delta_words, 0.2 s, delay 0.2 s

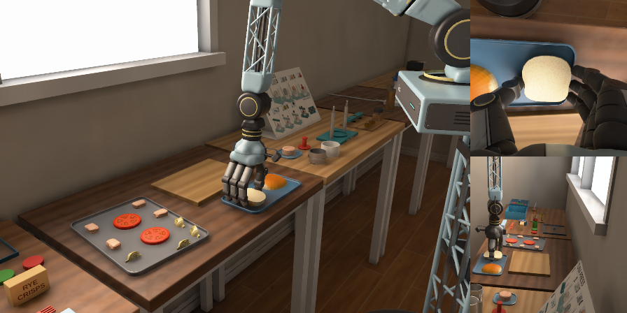R 38 569 1153, -6 100 -7, -62 -9 -78, 86, tips 0 -59 176, 30 50 178, 0 50 178, -30 49 178. Base. Camera 606, 0 36 93, 100 0 0

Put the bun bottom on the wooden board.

R left 3 up 2 near 39 tipaway 2 tipright 2 close 3t500501500i500499500m500498500r500499500 B500500500
